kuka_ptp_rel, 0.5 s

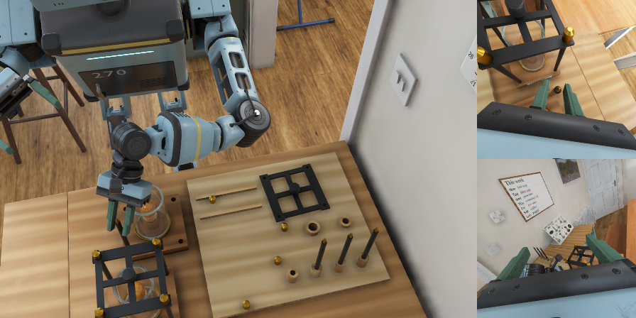R joints 91 36 -18 127 -120 71 37, 516 -144 449, 75 66 -7, 63 -75 -20, 110. L joints 100 12 -64 95 -134 85 43, 596 -41 159, 55 -30 -78, -49 -87 0, 28. Torso joints 397. Base. Camera 1162 147 1134, -59 9 -81, 17 99 -1

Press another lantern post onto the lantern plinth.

R: PTP_REL {A1 0.07, A2 -0.09, A3 -0.11, A4 -0.05, A5 -0.09, A6 0.03, A7 0.02}
L: PTP_REL {A1 5.84, A2 1.73, A3 4.68, A4 -0.31, A5 5.09, A6 5.80, A7 -0.63}
L: GRIP(33.8)
